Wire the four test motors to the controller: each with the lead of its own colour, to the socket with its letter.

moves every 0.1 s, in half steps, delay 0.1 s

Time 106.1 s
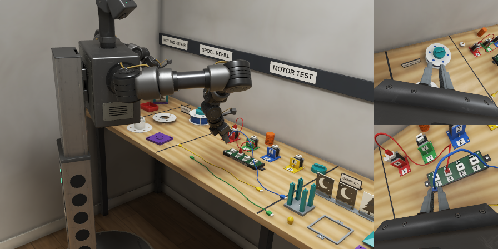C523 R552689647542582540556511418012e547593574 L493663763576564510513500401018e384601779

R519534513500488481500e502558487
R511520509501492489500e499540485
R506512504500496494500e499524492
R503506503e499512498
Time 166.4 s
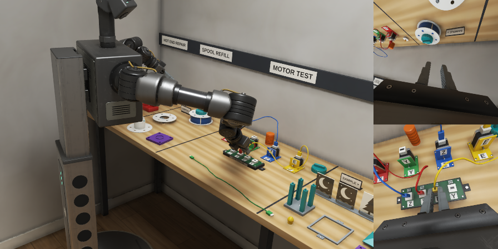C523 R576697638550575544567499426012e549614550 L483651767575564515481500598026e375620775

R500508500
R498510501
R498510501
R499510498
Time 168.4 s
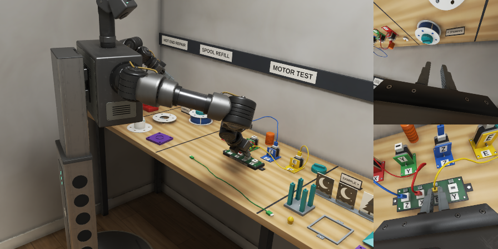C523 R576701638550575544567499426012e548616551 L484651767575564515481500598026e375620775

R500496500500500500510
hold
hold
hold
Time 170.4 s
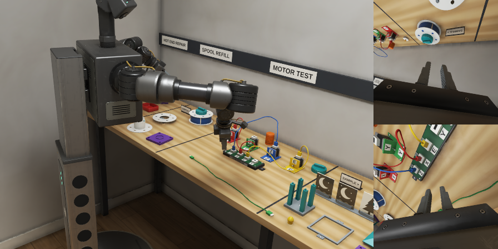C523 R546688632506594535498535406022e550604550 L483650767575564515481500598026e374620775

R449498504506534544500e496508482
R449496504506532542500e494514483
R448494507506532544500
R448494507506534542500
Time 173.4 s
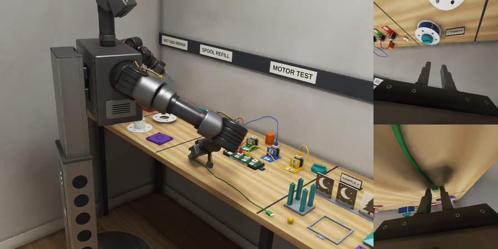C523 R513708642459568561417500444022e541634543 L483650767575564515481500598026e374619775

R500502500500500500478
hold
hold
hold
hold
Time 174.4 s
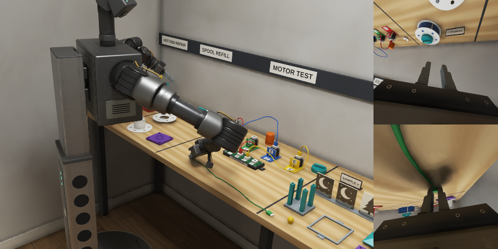C523 R512707642459568561417500444012e541634542 L483650767575564515481500598026e374619775

R500458500
R500474500
R500490500
hold
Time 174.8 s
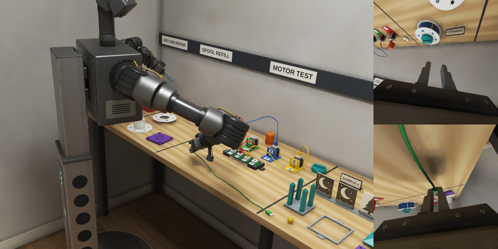C523 R513699642460568561417501444012e542630541 L483650767575564515481500598026e374619775

hold
R508482497499494492500
R517464494497486480500
R530450490496476470500e524436515
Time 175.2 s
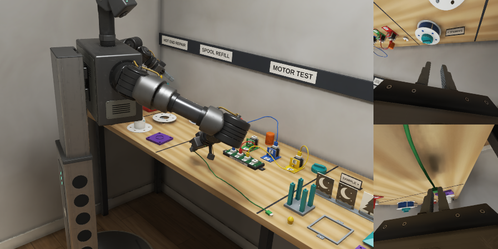C523 R514697642461570560418503442012e542629541 L483650767575564515481500598026e374619775

R537448485494472464500
R546450485493468460500
R549456484492468456500
R555462482494466456500
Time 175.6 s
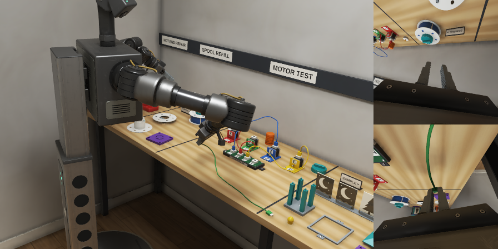C523 R522687639469581550435520427012e547616544 L483650767575564515481500598026e374619775

R556466479494466456500
R561470480494468456500
R563474479494468456500
R564478477494468456500
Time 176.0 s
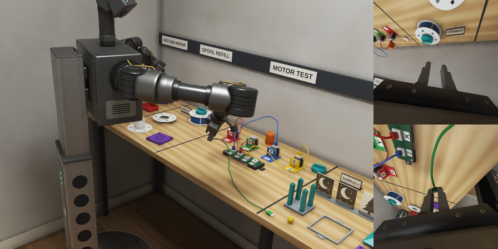C523 R534680635486590541463534414012e549605547 L483650767575564515481500598026e374619775

R566482476494468456500
R568488475494466456500
R567496473494466456500e497478492
R567504473494468456500
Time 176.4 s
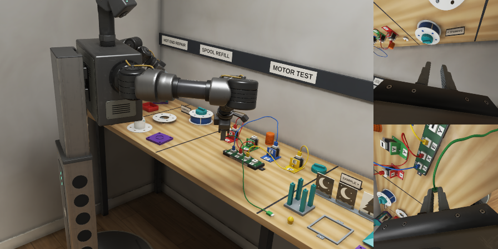C523 R547677630505593536496537407012e549598546 L483650767575564515481500598026e374619775

R566510476494468456500
R564518477494468456500
R561524480494468456500
R558532485496468455500
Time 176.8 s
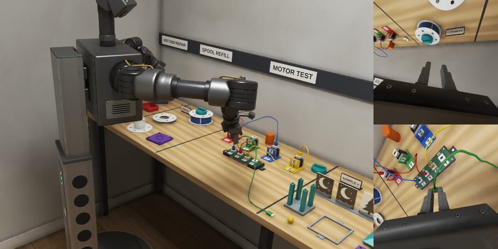C523 R561679625526590536528529408012e548598543 L483650767575564515481500598026e374619775

R556538490496468455500
R553544495496466455500
R549548501494468458500
R542546505497474465500
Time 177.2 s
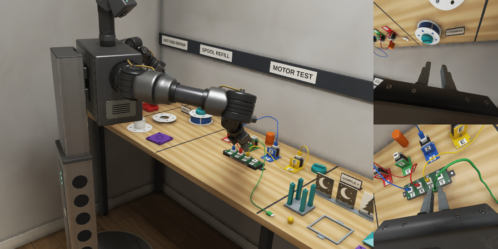C523 R572688624543580541555512417012e546606537 L483650767575564515481500598026e374619775

R532542508498482475500
R522530508499490484500
R513518506499494492500
R508510504501496496500
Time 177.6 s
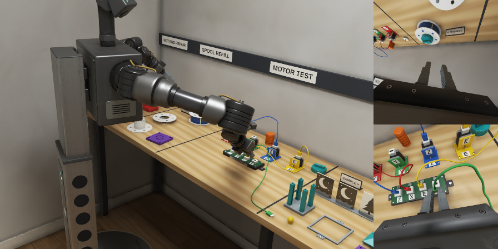C523 R578695625551574544565501424012e544615535 L483650767575564515481500598026e374619775

R503506503
hold
hold
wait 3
R506500506
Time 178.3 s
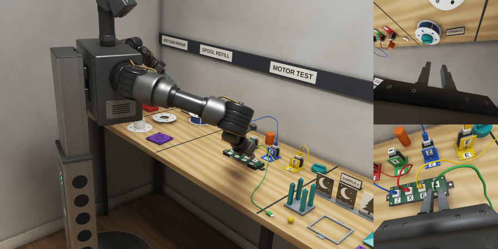C523 R579696626551573545566500425012e544616535 L483650767575564515481500598026e374619775

R513500513e508492518
R518502517e509494522
R518502517
R515506512
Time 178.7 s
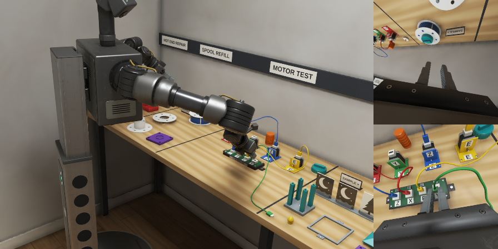C523 R581696628551573545566500425012e545616538 L483650767575564515481500598026e374619775

R507506508
R503508503
R501508502
R500510500
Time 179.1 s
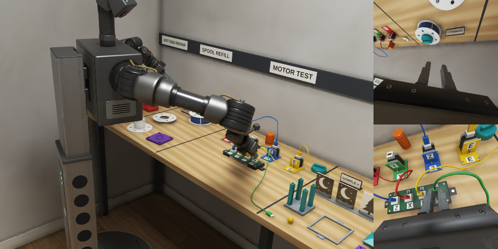C523 R583698630551573545566500425012e546617541 L483650767575564515481500598026e374619775

R500510500
R499510498
R497512497
R492514501
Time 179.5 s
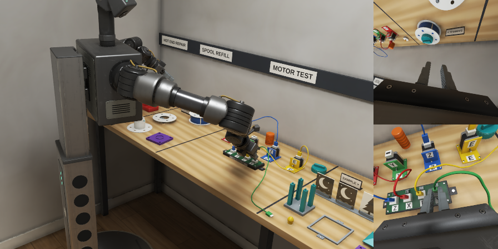C523 R583699630551573546566500425012e545618541 L483650767575564515481500598026e374619775

R489516506
R497518497
R505520490
R504526492
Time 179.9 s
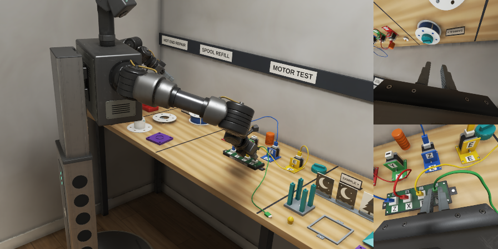C523 R583699630553571546565500424012e545618541 L483650767575564515481500598026e374619775

R497528499
R496524501
hold
hold
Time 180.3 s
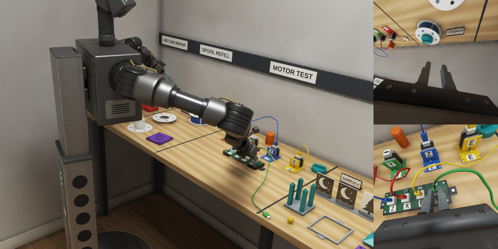C523 R583701630553572546566500425012e545620541 L483650767575564515481500598026e374619775

hold
hold
R498510501
R498500501
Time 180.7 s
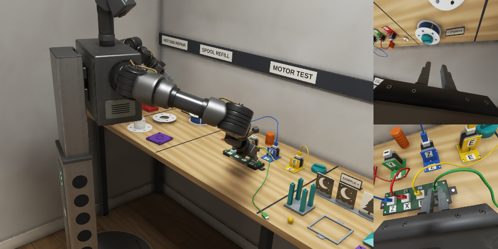C523 R583701630553571546566500424012e545620541 L483650767575564515481500598026e374619775

R498498501
hold
R498496501
hold
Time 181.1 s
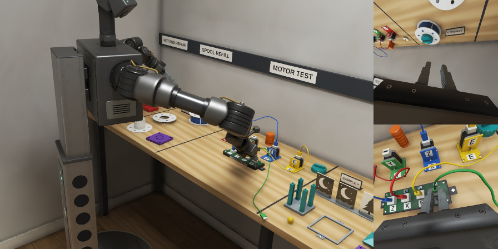C523 R583701630551573545566500425012e545619541 L484650767575564515481500598026e374619775

hold
hold
hold
hold
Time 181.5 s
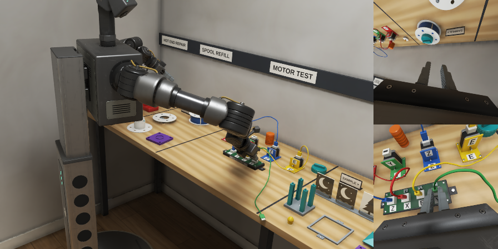C523 R583701630551573545566500425012e545619541 L484650767575564515481500598026e374619775

hold
hold
hold
hold
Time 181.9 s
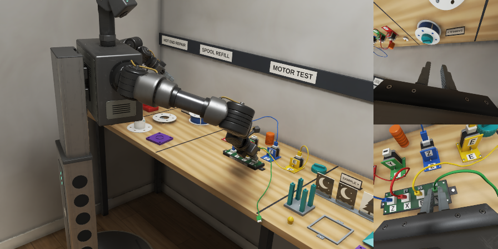C523 R583701630551573545566500425012e545619541 L484650767575564515481500598026e374619775

hold
hold
hold
hold
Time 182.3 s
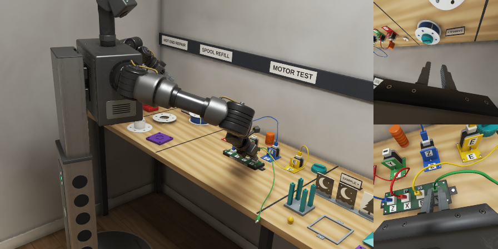C523 R583701630551573545566500425012e545619541 L484650767575564515481500598026e374619775

hold
hold
hold
hold
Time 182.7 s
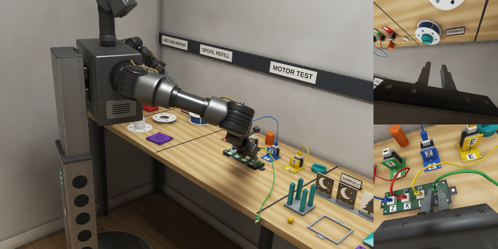C523 R583701630551573545566500425012e545619541 L484650767575564515481500598026e374619775

hold
hold
R498498501
hold
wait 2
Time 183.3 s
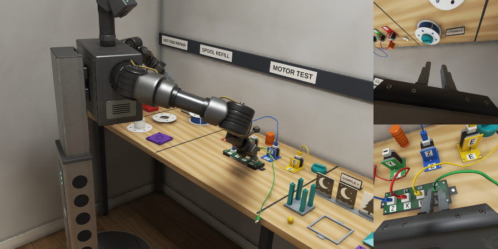C523 R583701630551573545566500425012e545619541 L484650767575564515481500598026e374619775

hold
R498498501500500500510
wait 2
R499500498
R496492493 L507502496500506500500
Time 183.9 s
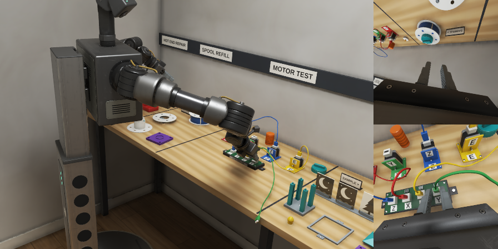C523 R583700630551573545566500425022e545618541 L483650767575564515481500598026e374619775

R485476486 L519508487500516500500
R473454475 L535516478500530500500
R464432461501500497500 L549522469501544502500
R466420448503500497500 L558528464501550502500
